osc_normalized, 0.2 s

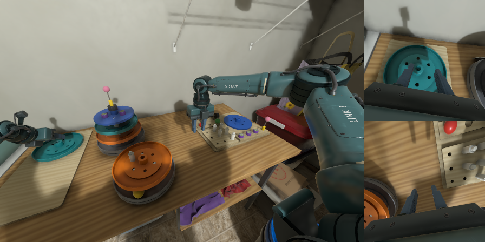R 517 -278 123, 0 1 -100, 0 -100 -1, 36. L 758 372 79, 70 -10 -71, -14 -99 0, 52. Base. Camera 112 -33 463, 78 -31 -54, -37 -93 0

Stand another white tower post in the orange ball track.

[0.030, -0.289, -0.040, 0.000, 0.000, 0.000, 0.35, 0.000, 0.000, 0.000, 0.000, 0.000, 0.000, 0.05, 0.000, 0.000, 0.000]
